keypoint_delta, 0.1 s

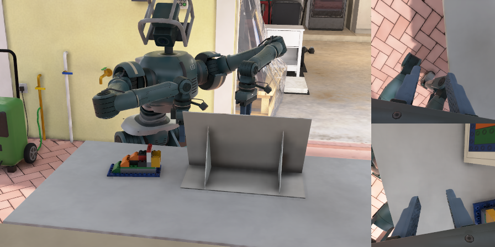R -10 648 1698, 0 100 0, -1 0 -100, 41. L 249 608 1811, -1 100 0, -51 0 -86, 40. Base. Camera 737, 0 33 94, 100 -1 0

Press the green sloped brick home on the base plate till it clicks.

done
